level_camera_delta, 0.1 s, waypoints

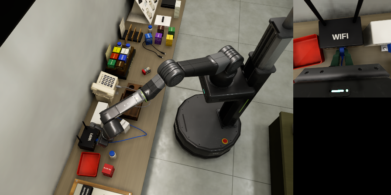R -255 1214 478, -46 88 10, 23 1 97, 14. Base. Camera 1253, 0 85 53, 100 0 0

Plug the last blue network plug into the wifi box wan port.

R500500501500499500510 B500500500
